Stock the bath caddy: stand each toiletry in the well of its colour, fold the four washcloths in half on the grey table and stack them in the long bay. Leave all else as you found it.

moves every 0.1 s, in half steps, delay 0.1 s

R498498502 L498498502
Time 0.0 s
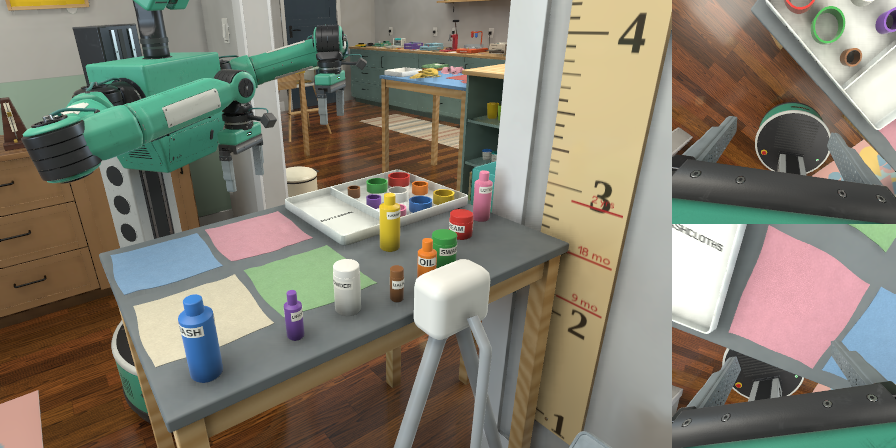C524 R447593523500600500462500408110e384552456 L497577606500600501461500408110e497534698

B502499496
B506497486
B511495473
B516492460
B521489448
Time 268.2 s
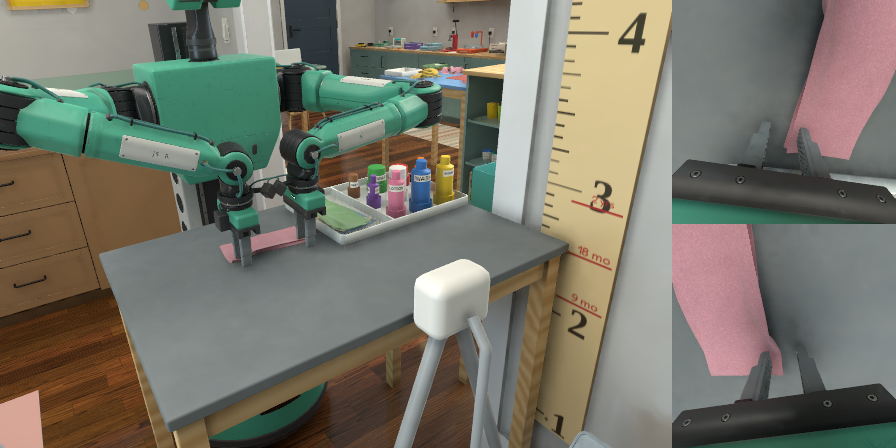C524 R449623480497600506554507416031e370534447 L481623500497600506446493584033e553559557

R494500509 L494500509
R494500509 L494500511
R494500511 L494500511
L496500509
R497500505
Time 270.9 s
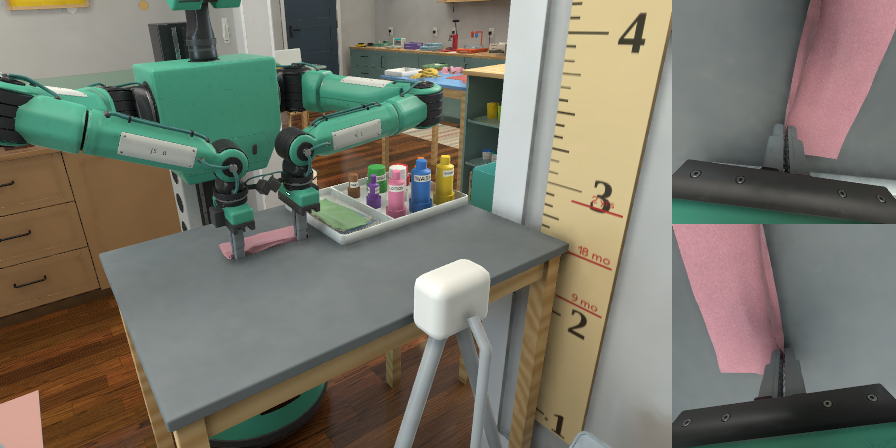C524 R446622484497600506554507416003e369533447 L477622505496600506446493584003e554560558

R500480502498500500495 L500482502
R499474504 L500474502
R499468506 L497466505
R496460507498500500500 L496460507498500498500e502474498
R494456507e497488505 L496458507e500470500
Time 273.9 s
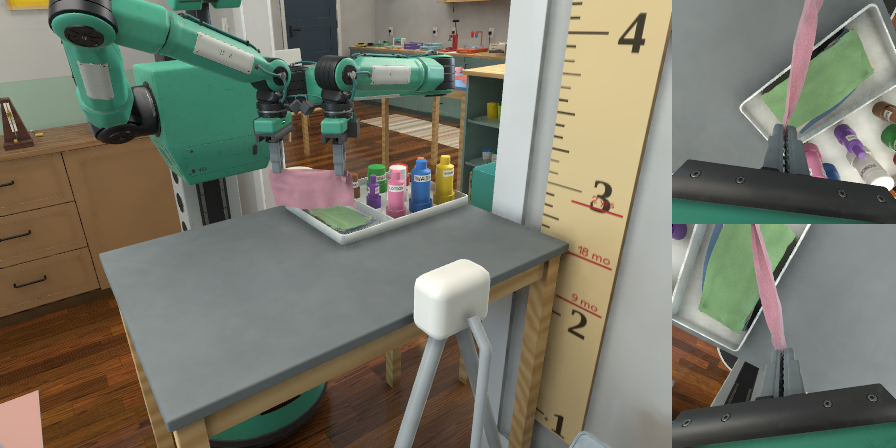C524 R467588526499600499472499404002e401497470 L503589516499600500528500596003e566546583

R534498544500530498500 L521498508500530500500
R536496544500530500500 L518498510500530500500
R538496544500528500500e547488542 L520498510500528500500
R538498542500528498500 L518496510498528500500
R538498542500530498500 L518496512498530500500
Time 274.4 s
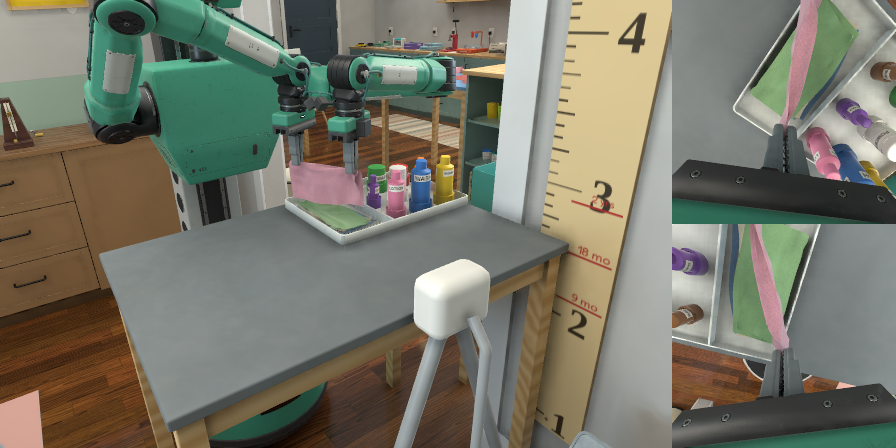C524 R479588539499600500445499417002e417493483 L510589519499600500555500583003e568548590

R539498541500530500500 L516496513500530498500
R539498541500530500500 L516498513500528498500
R541498541500530498500e539496547 L514498513500528500500e504500521
R543498539500528498500e537496548 L514498513500530500500
R540500537500526500500 L513500515500528500500
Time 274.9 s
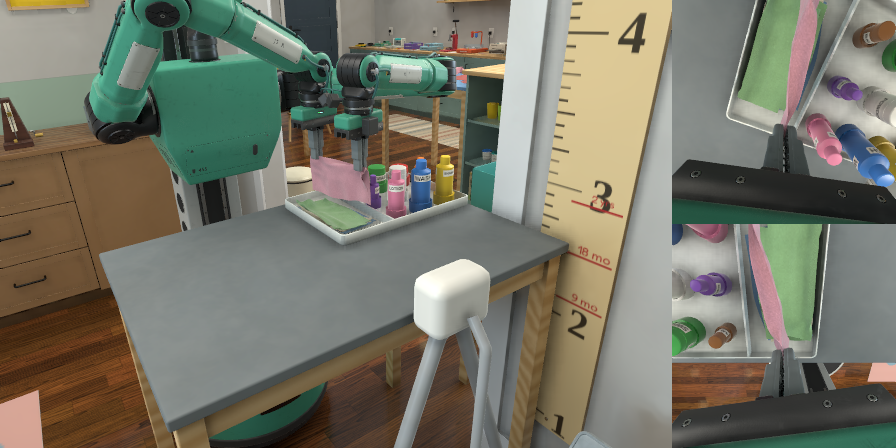C524 R490588550499600500424499435002e428492495 L514589522500600500576500565003e569549596

R538504532500522500500 L515504515500522500500
R534512525500514498500 L517512516500514500500
R525518519 L519516516
R516518513 L516516513
R510512510 L512512511
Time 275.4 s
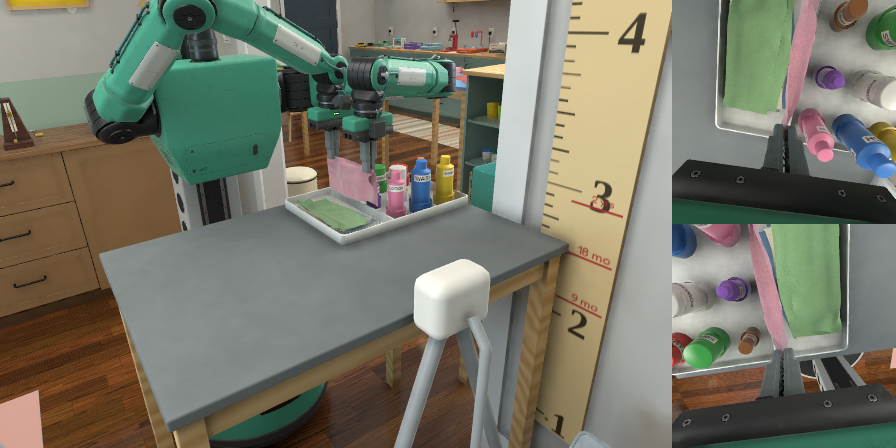C524 R498591556499600500417500444002e434494502 L519592526499600500583500556003e570551601

R505506507 L505506505
hold
hold
hold
L498498502
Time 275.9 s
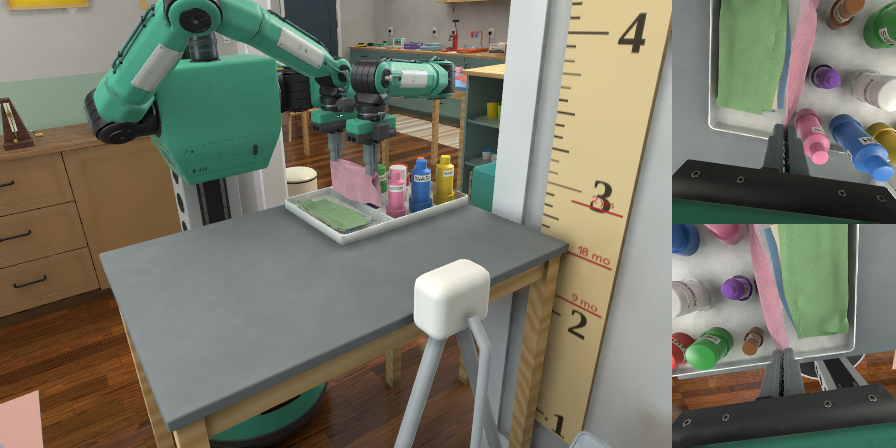C524 R500593557500600500417500444002e437496503 L521593527500600500583500556003e570552604

hold
R496498499 L496498501
hold
hold
hold
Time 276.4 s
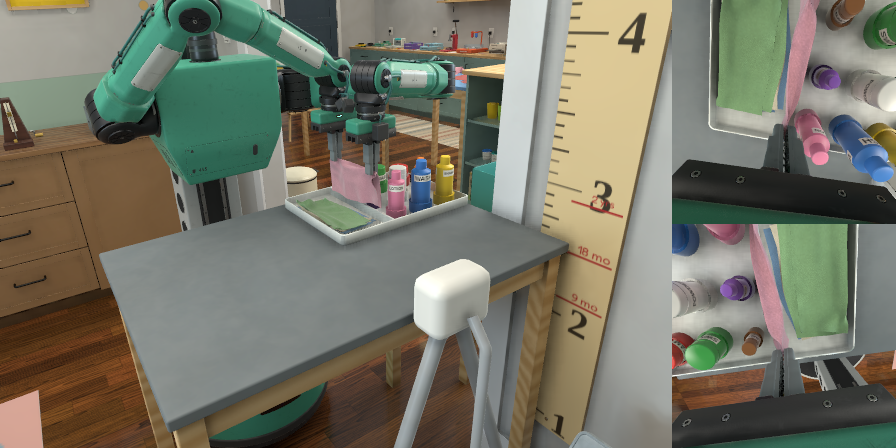C524 R500593557500600500417500444002e436496503 L520593527500600500583500556003e570552604

hold
hold
hold
hold
hold
hold
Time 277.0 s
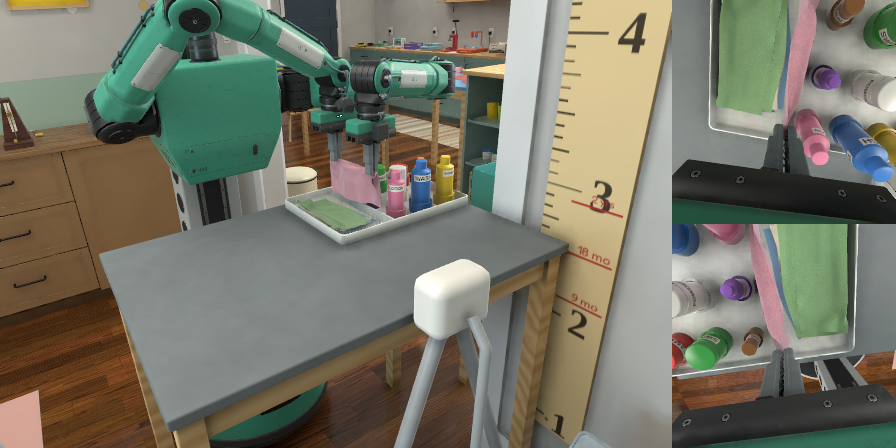C524 R500593557500600500417500444002e436496503 L520593527500600500583500556003e570552604

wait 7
R496506501 L496506499
R494514501 L496516499
R494520499 L494520499
R493520496 L492518498
R487518493500500498500e500500498 L487516493500500498500
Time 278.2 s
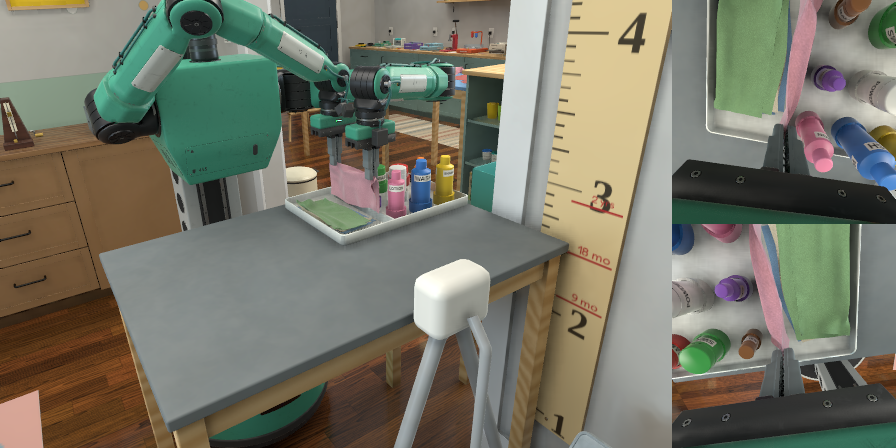C524 R499596557500600500417500444002e437497503 L520597527500600500583500556003e570553603

R481512492503500496500 L482512490503500495500
R476508487503502495500 L476508487504500493500
R475506485504502493500 L475506485503500495500
R475504485504500493500 L475506485503500495500
R474506487503500495500 L474506487504500493500
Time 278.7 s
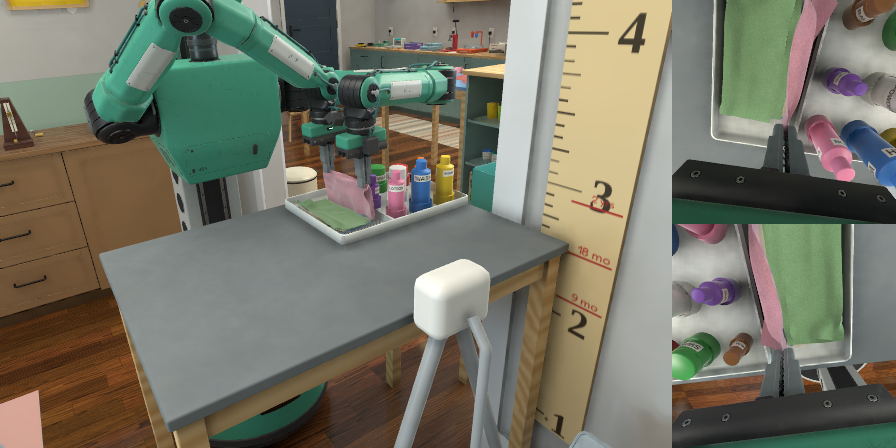C524 R494599554504600503417505444002e434495500 L515600523504600503583495556003e569554596

R474508487505500495500 L474506487504500493500
R477508485506500493500 L477508485506500493500e488492457
R477510485506500493500 L477510485506500493500
R476512487504500493500 L476510487503500495500
R476514489504500493500 L476512489503500495500
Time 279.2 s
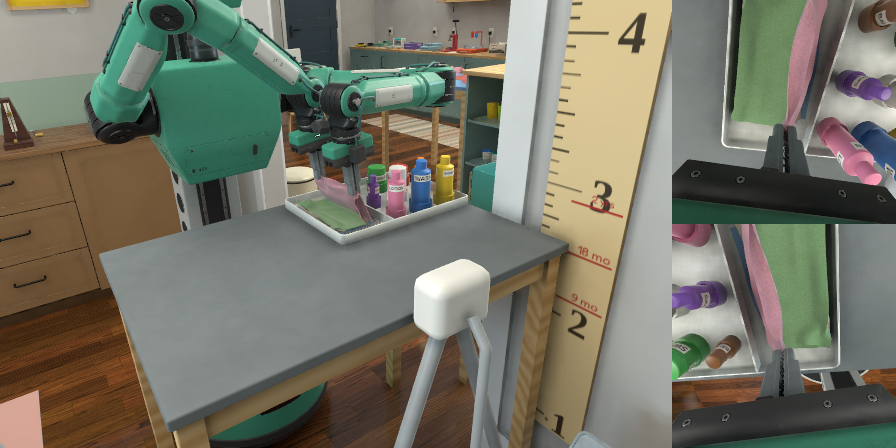C524 R488602550510599507418512444002e428494494 L509603519510599507582488556003e567553584

R478514487504500493500e484496487 L478514489506500493500
R478514487505500495500e486498487 L480516488506502493500
R480516490505500495500 L480518488504500493500
R482518490506500493500 L482520490504500493500e483492464
R484520491504500493500 L484520491504500493500e482474466
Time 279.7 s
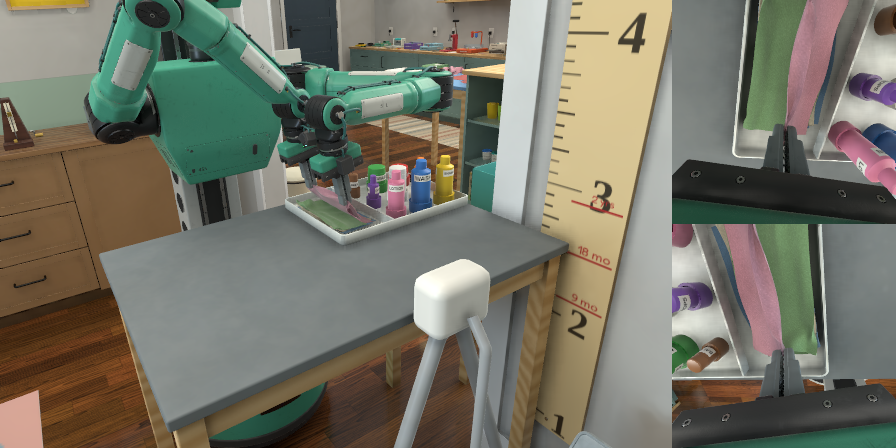C524 R483607546516598511419519445002e424493491 L504608516516598511581480555003e563554575

R485520493504500493500 L486518491504500493500
R487522493504500493500 L487518493506500493500
R489522496506500493500 L489520496506500493500
R491522496506500493500 L491522496504500493500
R491518496504500493500e508494510 L491520496503500495500
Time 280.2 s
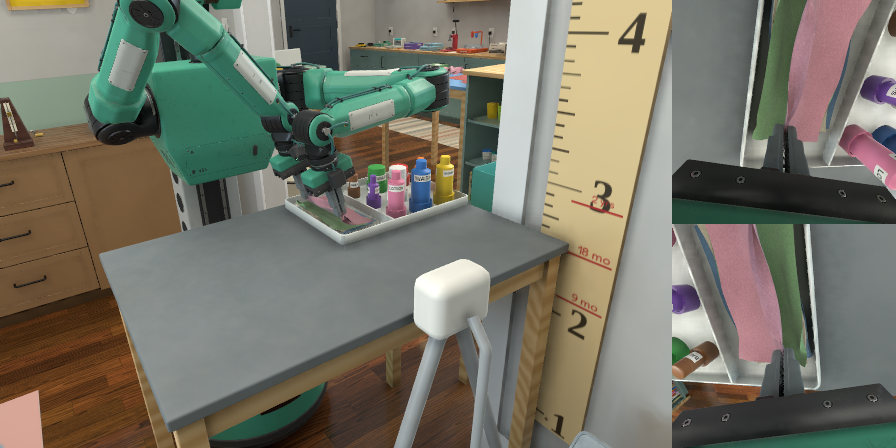C524 R480613544522596515420527446002e423493490 L501613514523596516580472554003e559552566

R490514498503500495500e508492512 L492516498503500496500
R494508501e505498505 L494508501
Re501506496 L496502499500500498500
R498500500 L498498500
hold
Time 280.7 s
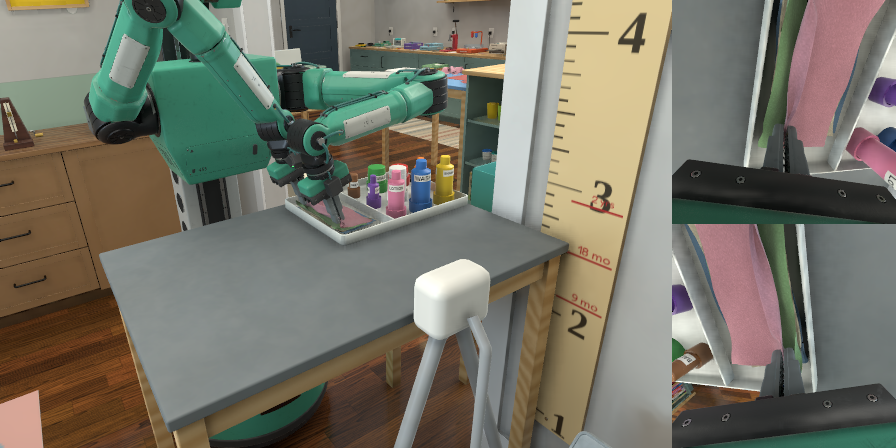C524 R479616544525595517421530446002e425491493 L500617513525595517579469553003e557553563

hold
hold
R500496502500500498510 L500496502500500500509
R501494504500500498516 L504494503500500500515
R501494504 L504492503e500490502
R502494502 Le502480502
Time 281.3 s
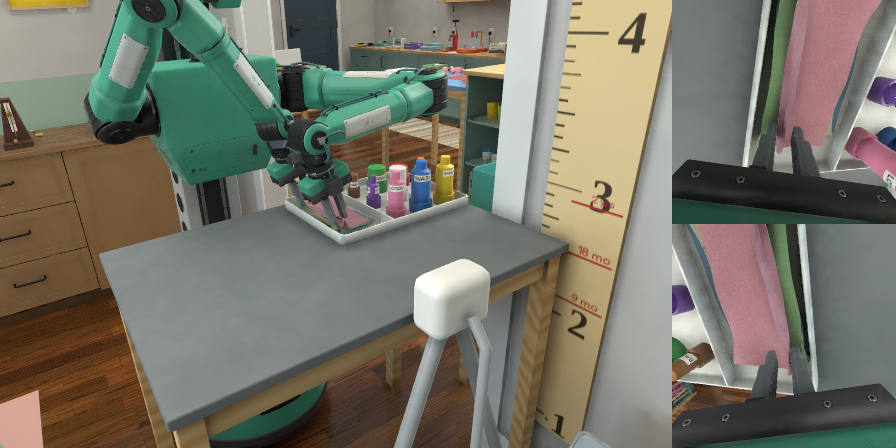C524 R480615544525595517421531446018e424491493 L501616514525595517579469553018e557553564

L498494502e496476497
R498494502 L498492502e496478497
Le496486497
hold
hold
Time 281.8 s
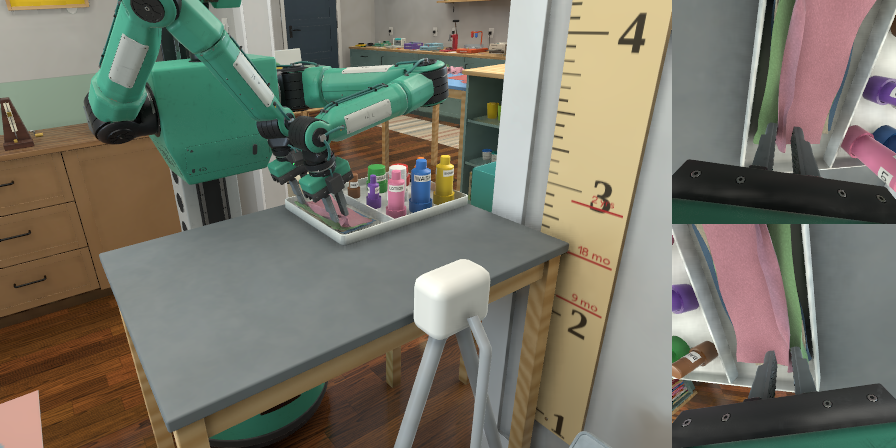C524 R480614544525595517421531446018e424491492 L501615514525595517579469553018e557547564

hold
R493496496 L491494496
R485492493 L485492493
R482488490 L484488491
R484488491 L483486492
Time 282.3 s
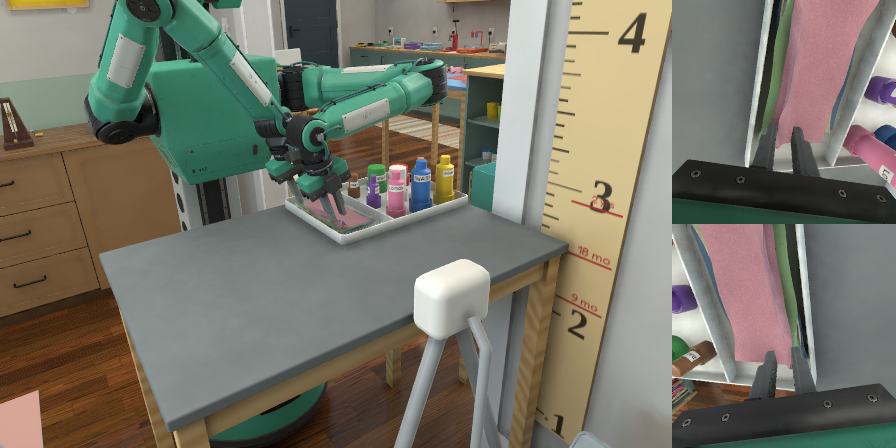C524 R478613543525595517421531447018e422491491 L499614513525595517579469553018e556547562

R485484493500500502500 L483484492
R483482492497500504500 L484482491498500502500
R485478493497500504500 L486478491497500504500
R487474493497500504500 L487474493497500505500
R489470494497500505500 L489468494497500505500
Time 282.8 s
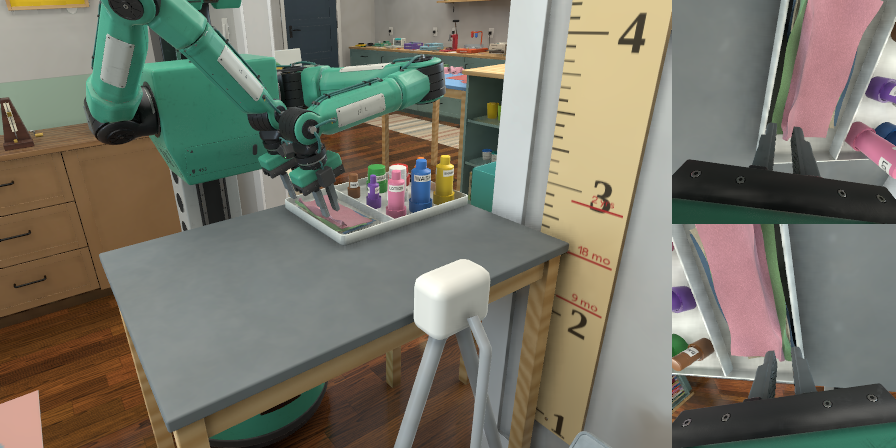C524 R475609541523596516421528446018e417489487 L496609511524596516579471554018e554545560

R489468496494500507500 L491466496495500505500
R491472496494500507500 L490470498495500505500
R494478499497500505500 L492478498497500505500
R496486501 L496488499
L498494500500500502500
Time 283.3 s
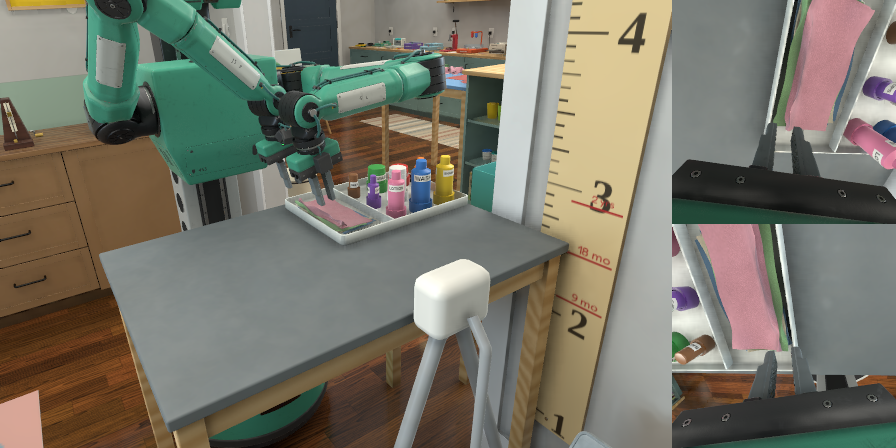C524 R473602540518598513419522445018e411488484 L494603509519597513581477555018e555543561

hold
hold
R495490497498500502507 L492490498498500502507
R489480494497500504521 L487480493497500504521
R482468490494500507500 L482468490496500507500
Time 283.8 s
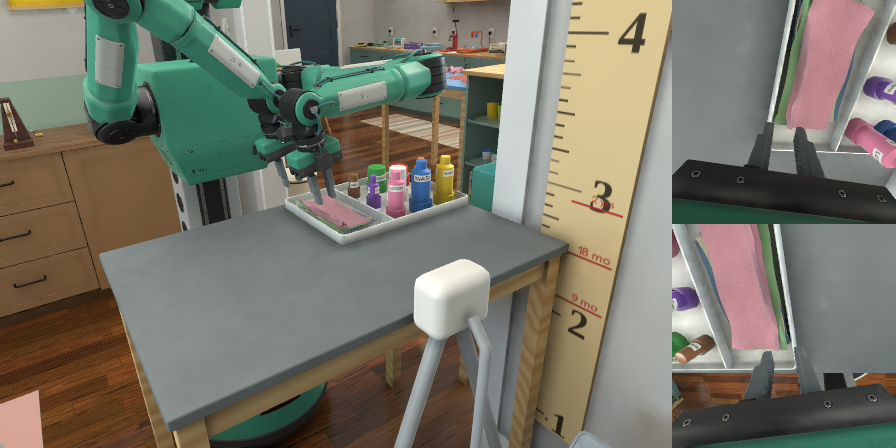C524 R472600539517598512419521445035e411488484 L493601509517598512581479555035e555542562

R474460487494500509518e472486496 L476460487494500509518
R469454483494500511500e462482494 L469454483492500511500
R463454480492500511518e457486491 L463452480492500511518
R456456475492500511500e451490488 L456454475494500509500
R451458472494500511517e446488487 L451458472494500509517
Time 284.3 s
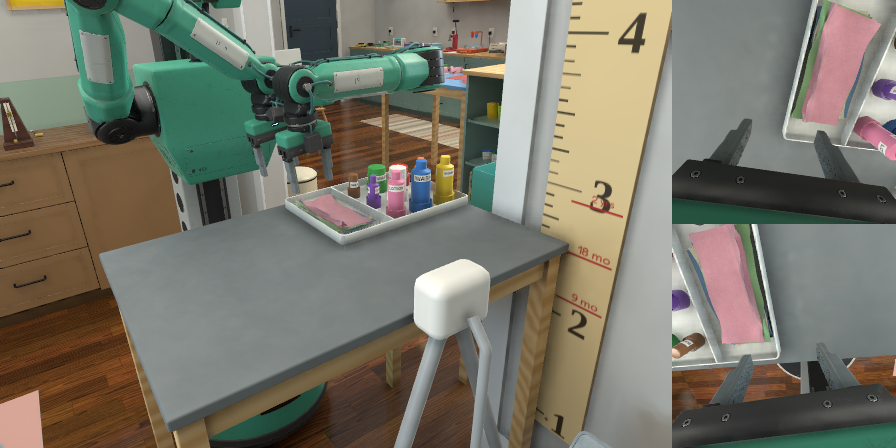C524 R465589535509599506418510444075e401484483 L486590504508599506582490556075e554539560

R445464470494500509500 L445464470494500509500
R444470472494500507512 L445468470494500509512
R450474476494500507500 L450472474494500507500e471484470
R459478479496500507505 L459478479495500505505e475486474
R470482486 L470484486497500504500
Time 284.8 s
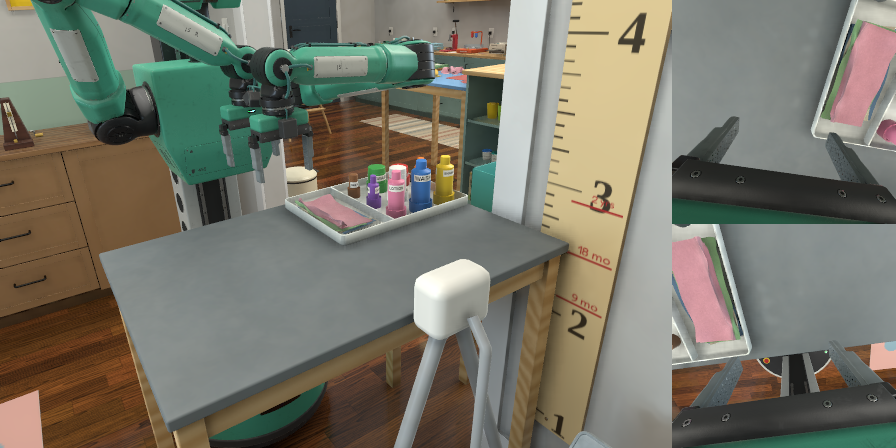C524 R450580526501600501417501444110e384481479 L471581496501600501583499556110e545534551

R482488490497500504500 L479488492
R491494496 L491494496
hold
L500498502
hold
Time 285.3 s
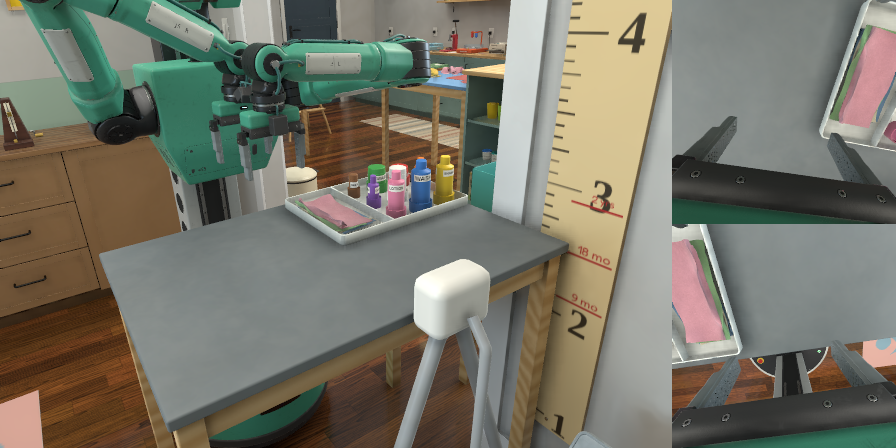C524 R448579525499600499417499444110e381480479 L469580494500600501583500556110e544534549

hold
hold
hold
hold
hold
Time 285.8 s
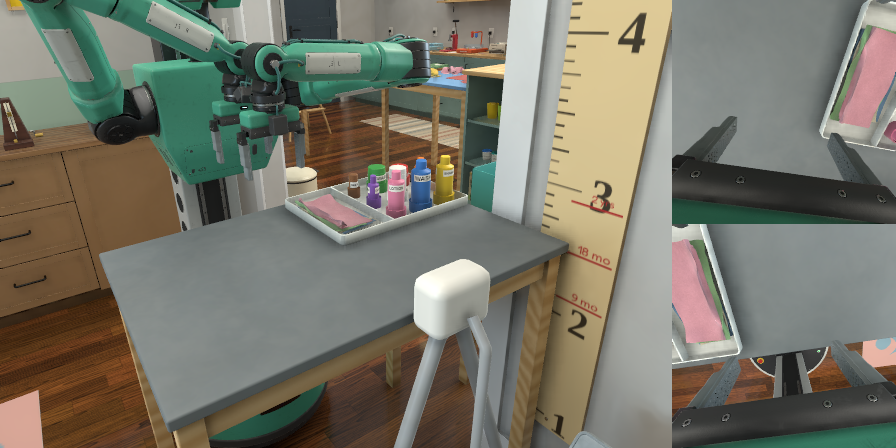C524 R448579525499600499417499444110e381480479 L469580494500600500583500556110e544534549

hold
hold
hold
hold
hold
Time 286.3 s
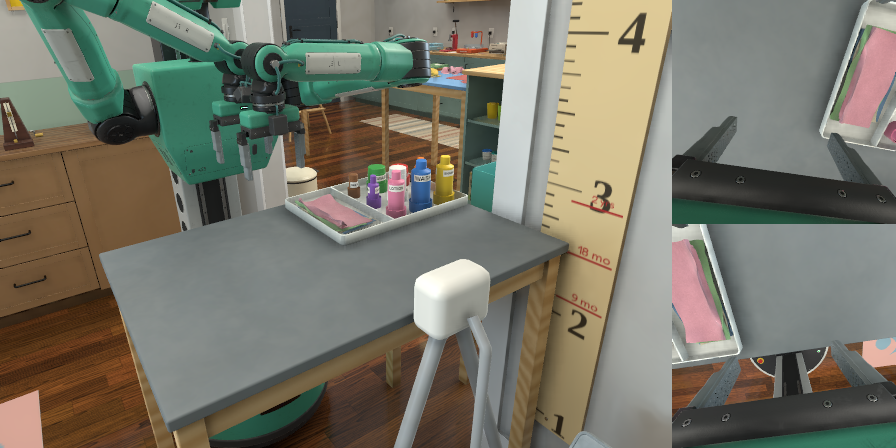C524 R448579525499600499417499444110e381480479 L469580494500600500583500556110e544534549

done
